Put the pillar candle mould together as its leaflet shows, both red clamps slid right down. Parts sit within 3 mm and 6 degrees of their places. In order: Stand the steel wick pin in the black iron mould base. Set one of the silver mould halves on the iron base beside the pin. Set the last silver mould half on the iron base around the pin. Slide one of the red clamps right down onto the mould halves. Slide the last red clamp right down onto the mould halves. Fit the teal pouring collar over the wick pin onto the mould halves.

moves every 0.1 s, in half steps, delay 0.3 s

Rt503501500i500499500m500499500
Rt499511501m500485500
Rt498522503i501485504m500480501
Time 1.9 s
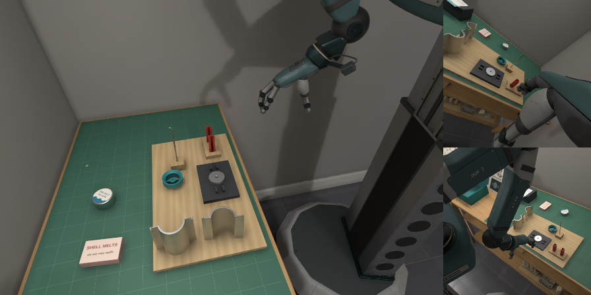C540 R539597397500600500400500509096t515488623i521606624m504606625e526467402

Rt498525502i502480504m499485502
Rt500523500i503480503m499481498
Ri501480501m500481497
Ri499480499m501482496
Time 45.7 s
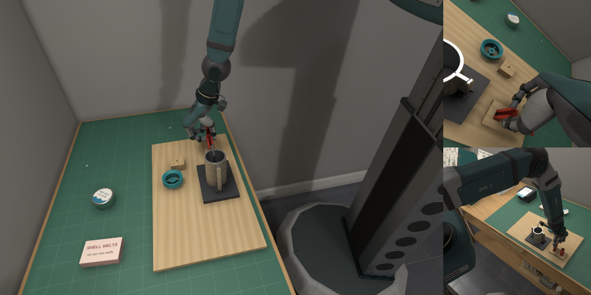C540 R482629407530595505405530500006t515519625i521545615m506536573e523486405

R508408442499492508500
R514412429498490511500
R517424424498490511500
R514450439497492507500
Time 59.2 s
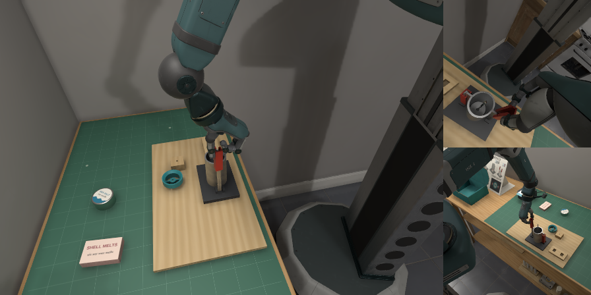C540 R497605362480598506597519517006t520521625i522547619m506536573e528476367

hold
R500502500
hold
hold
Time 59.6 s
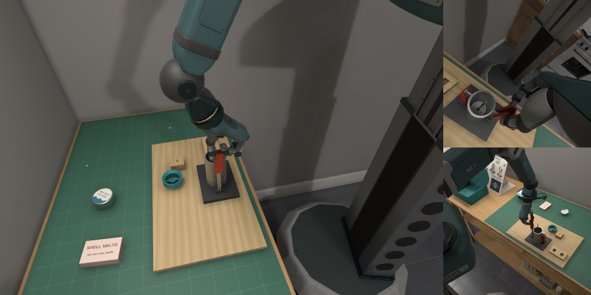C540 R497607362480598506597519517006t520521625i522547619m506536573e528478367

R500506500502502500500
R498512500504506501500
R498522500507512503500
R498530502507514503500
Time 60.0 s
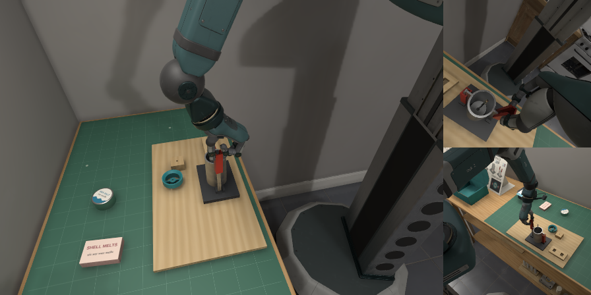C540 R497607362480598506597519517006t520521625i522547619m506536573e528478367

R498536502507514503500
R498540502504512501500
R498544500504508501500
R500544500
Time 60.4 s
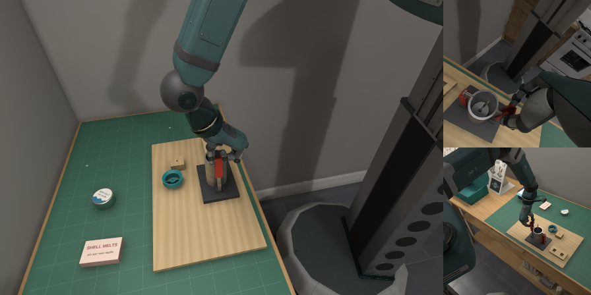C540 R497612362480597512598519509006t520521625i522547619m506536573e527483367

R500536500
R500526500
R500516500
R500512500
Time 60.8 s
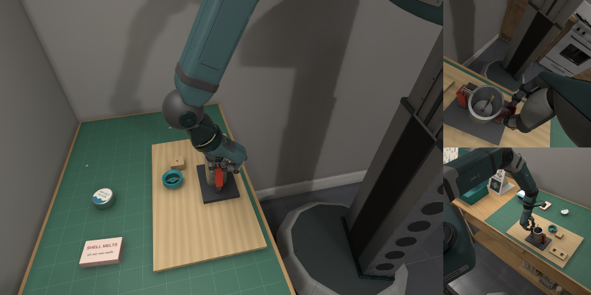C540 R496621362480597515598520505006t520521625i522547619m506536573e527492366

hold
hold
hold
Rt500492500i501503503
